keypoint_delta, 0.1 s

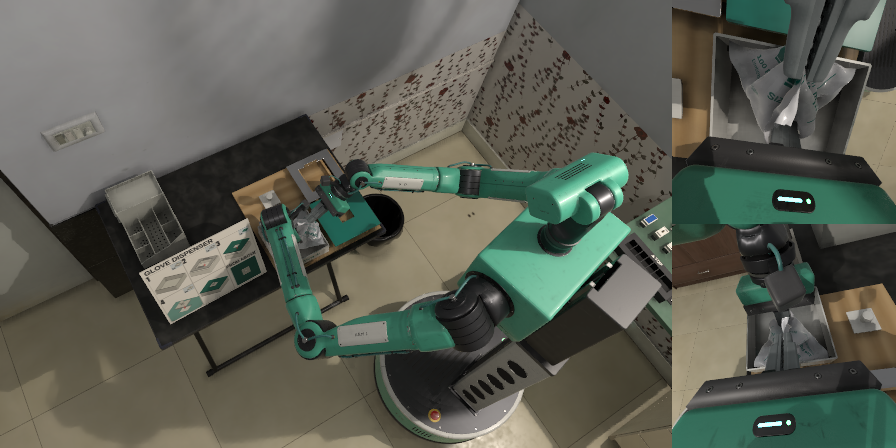R 21 1524 774, -65 64 -40, -52 1 86, 2. L -32 1609 742, 24 96 14, 51 0 -86, 0. Base. Camera 2383, 6 89 44, 100 -6 0

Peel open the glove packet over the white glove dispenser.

R501494502502498495497499502 L501505500500499499500499499 B500500500
